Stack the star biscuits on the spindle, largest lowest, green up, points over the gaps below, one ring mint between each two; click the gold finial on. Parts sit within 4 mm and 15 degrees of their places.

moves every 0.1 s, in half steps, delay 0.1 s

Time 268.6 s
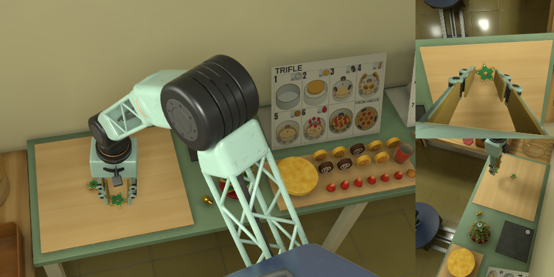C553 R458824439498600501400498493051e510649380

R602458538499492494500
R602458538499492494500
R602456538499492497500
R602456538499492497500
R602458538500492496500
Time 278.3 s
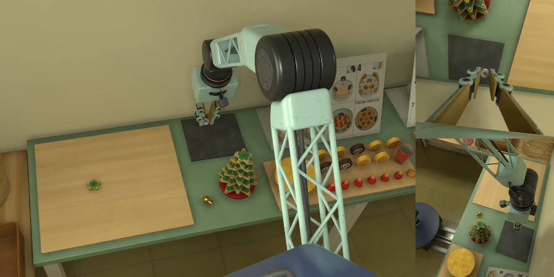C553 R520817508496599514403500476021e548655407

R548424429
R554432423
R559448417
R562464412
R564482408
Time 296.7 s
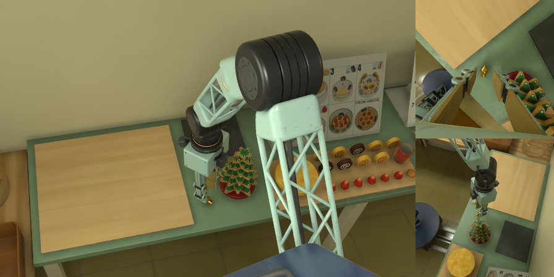C553 R519843454508600495552500585036e534657405

R504540498
R501518498
hold
hold
hold
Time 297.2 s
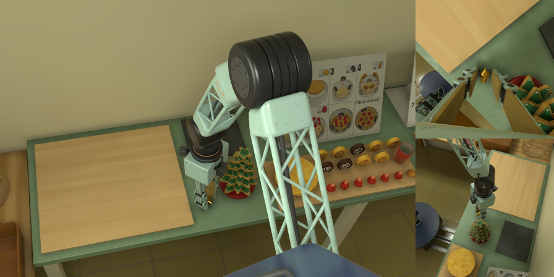C553 R520850453508600496552500585036e533660408

R500500500500500500478
hold
hold
hold
hold
hold
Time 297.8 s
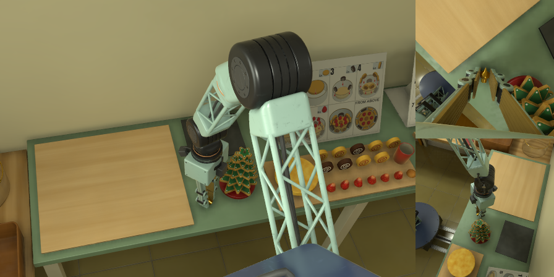C553 R520850453508600496552500585023e533660408

R499496502
R499482502
R499466502501498503500
R500452500502496511500
R503448502506494520500
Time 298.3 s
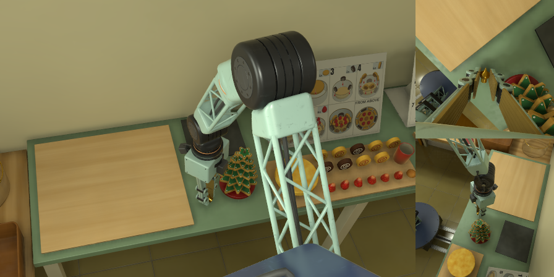C553 R519844453505600497551500586023e536655404

R507450504508494524500
R508458505507494526500
R508464505505494525500
R510466507505494522500
R510468507506494520500
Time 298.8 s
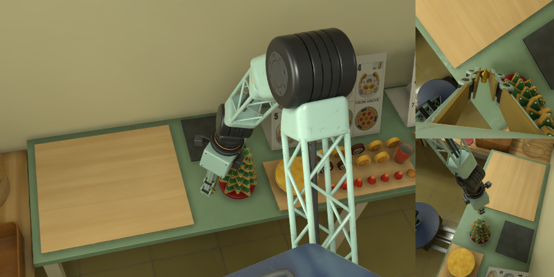C553 R521833454485599503546504589023e549646397

R510468507506494520500
R510466507505494522500
R512464508506494523500
R512462508507492526500
R513460509509492527500
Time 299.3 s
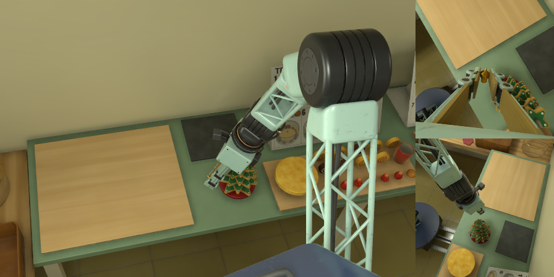C553 R524824456467594508540506592023e561641393

R515452510508490532500
R516444508510490535500
R517442511511490538500
R518442512511488538500
R520442513510488540500
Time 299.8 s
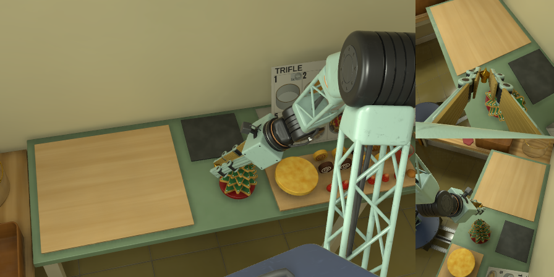C553 R528812458444582513531506595023e574639391

R521442511512488541500
R525444514512488541500
R531452518512488541500
R540466523512488541500
R547482526511486543500
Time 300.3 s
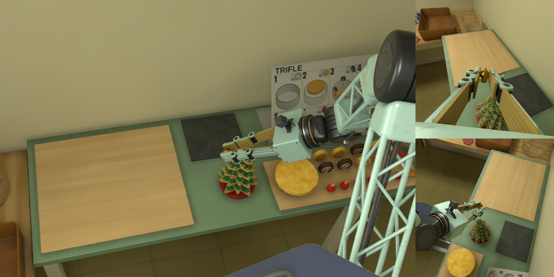C553 R536797463419557514519503598023e594645397

R553500529511486543500
R553512529510488540500
R543516526508494529500
R536516518
R519510508500500504500
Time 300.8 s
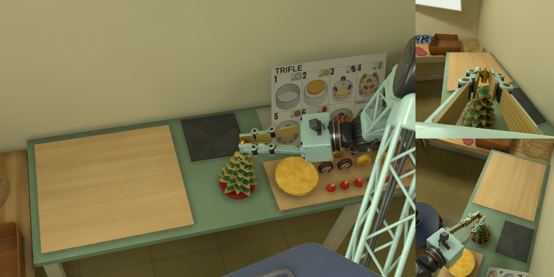C553 R548798470406532510510500599023e612663415

hold
hold
hold
R501508498499500497500
R502514497
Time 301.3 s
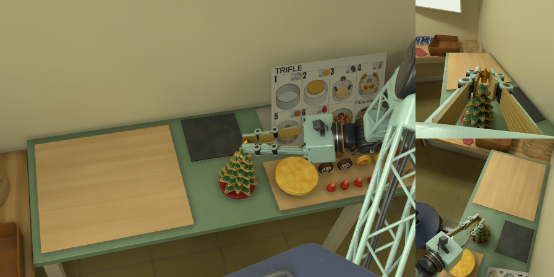C553 R549799471406533510511500599023e613664415

R502518497
R503514499
R500508500
hold
hold
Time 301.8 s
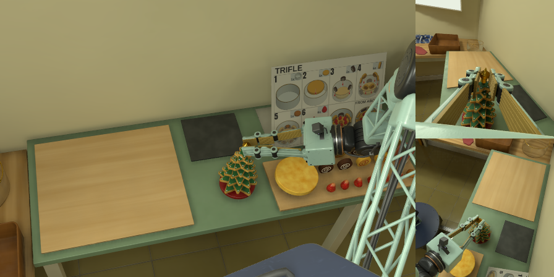C553 R549802470406533510511500599023e614666417

R500500500
R500502500
R500508500
R500516500
R499518502
